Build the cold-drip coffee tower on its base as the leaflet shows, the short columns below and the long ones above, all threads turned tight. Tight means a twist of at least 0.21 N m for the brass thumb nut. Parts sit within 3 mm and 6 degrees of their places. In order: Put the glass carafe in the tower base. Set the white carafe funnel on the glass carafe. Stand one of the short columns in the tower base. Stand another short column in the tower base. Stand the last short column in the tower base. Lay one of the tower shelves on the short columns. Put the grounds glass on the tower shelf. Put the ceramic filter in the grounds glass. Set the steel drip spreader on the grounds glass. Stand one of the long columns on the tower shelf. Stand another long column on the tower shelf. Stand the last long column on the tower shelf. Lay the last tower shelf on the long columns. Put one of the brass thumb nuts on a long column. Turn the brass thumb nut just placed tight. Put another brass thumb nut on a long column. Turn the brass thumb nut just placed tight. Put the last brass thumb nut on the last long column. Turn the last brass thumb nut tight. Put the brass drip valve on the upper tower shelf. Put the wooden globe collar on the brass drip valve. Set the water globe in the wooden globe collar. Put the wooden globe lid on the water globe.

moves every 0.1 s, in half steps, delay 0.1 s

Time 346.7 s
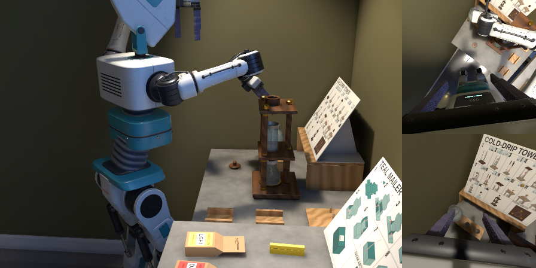C521 R580651718563574523534500406083e544585630 L486566690500600500561500421128e424529720

R514588573504490492500
R512578564502492493500
R508560549
R506542533
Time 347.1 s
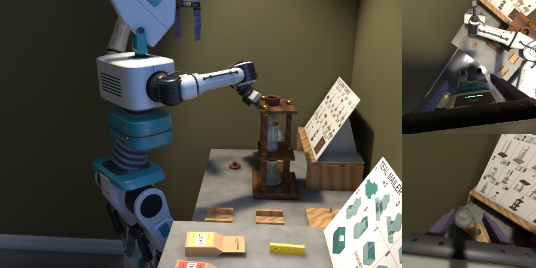C521 R582668732565571526538499408083e540597642 L486566690500600500561500421128e424529721

R505522516
hold
hold
R500500500
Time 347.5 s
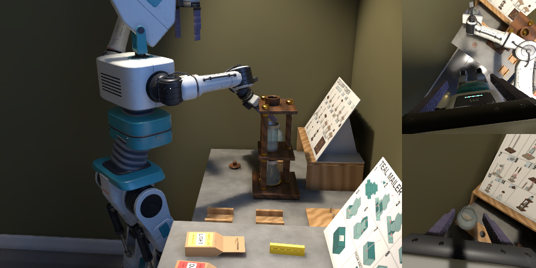C521 R583671734565571527539500408083e538599644 L486566690500600500561500421128e424529721

hold
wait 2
R511516504
R521530511
R526538513
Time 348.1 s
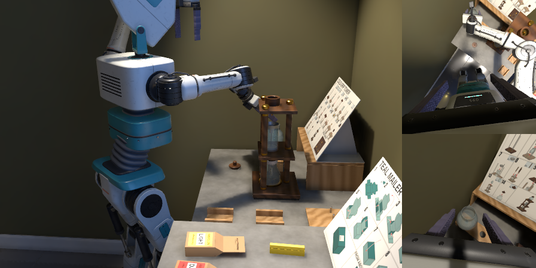C521 R584673735565571527539500408083e537602646 L486566690500600500561500421128e424529721

R526536510
R523534510
R522528508
R512518506
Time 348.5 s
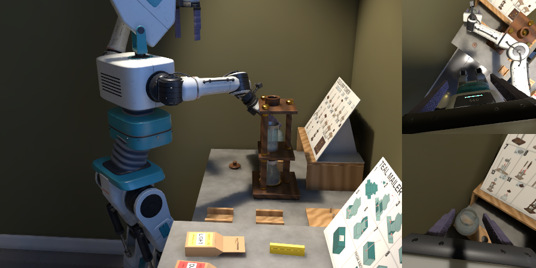C521 R590681737565571527539500408083e534608650 L486566690500600500561500421128e424529721

hold
hold
R500500500502500499462
R500500500
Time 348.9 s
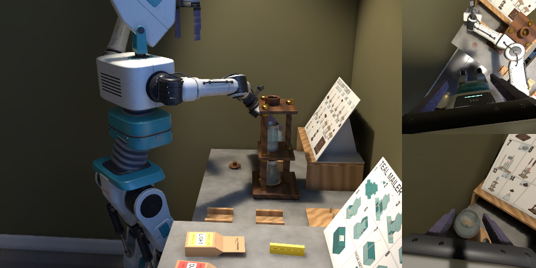C521 R591682738565571527539500408083e534609650 L486566690500600500561500421128e424529721

hold
hold
hold
hold
